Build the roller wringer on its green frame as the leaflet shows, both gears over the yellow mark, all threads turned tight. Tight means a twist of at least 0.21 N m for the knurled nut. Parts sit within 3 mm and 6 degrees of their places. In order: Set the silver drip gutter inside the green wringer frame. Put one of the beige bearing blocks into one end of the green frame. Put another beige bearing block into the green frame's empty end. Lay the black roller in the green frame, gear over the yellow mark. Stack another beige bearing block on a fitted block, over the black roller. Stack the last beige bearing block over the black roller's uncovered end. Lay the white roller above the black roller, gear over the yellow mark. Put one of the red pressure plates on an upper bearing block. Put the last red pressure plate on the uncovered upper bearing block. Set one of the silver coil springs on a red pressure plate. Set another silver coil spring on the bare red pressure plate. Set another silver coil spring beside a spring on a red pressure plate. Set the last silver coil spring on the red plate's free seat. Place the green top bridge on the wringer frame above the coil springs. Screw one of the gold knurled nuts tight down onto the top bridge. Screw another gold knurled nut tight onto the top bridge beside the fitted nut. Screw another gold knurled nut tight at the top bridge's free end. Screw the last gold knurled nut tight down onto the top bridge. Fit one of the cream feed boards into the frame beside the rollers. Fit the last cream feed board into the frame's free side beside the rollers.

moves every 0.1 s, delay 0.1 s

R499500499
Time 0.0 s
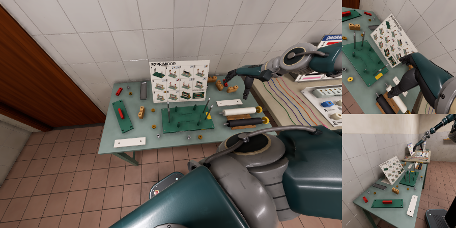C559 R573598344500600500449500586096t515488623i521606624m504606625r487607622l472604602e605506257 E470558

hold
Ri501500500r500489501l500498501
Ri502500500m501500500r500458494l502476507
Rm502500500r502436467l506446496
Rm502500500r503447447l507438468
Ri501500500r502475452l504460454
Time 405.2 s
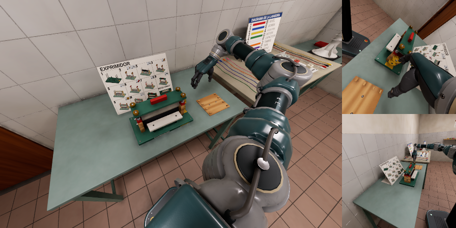C552 R544602388500600500412500453096t515490624i523602625m506602625r490540566l478539559e584555324 E457552

hold
hold
hold
hold
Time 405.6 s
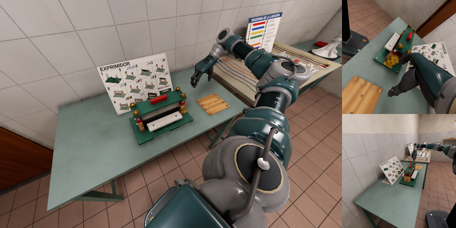C552 R544602388500600500412500453095t515491624i523602625m506602625r490540566l478539559e584555324 E457552

hold
hold
hold
hold
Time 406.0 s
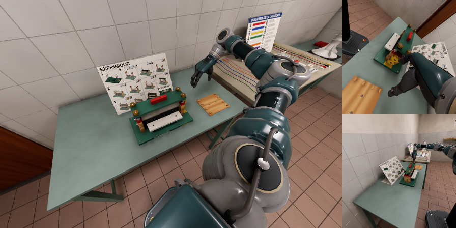C552 R544602388500600501412500453095t515491624i523602625m506602625r490540566l478539559e584555324 E457552

done
